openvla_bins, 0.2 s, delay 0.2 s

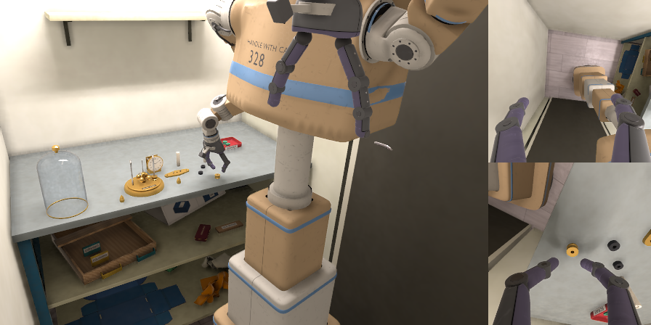R -105 22 1489, 12 76 63, -85 -25 46, 33, tips 0 -25 146, 0 25 147. L 92 -69 480, -3 90 43, -65 -35 68, 126, tips 0 75 146, 0 -74 147. Base. Camera 1507, 4 -90 -43

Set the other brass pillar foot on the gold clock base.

126 133 131 128 128 128 68 128 128 128 128 128 128 128 128 128 128 128 128 255 128 128 128 128 128 128 128 128 128
